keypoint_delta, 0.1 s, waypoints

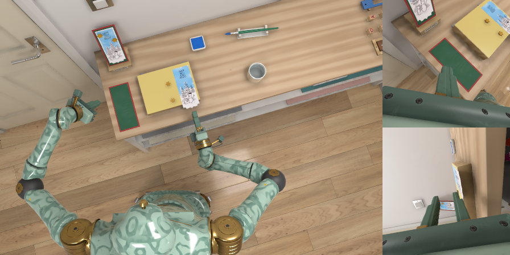R 6 1398 289, -28 0 96, 0 100 0, 27. L -404 1321 322, 39 79 47, 77 -1 -63, 0. Base. Camera 1471, -1 99 16, 100 1 0

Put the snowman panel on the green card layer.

R500510505 L499500500 B500501499
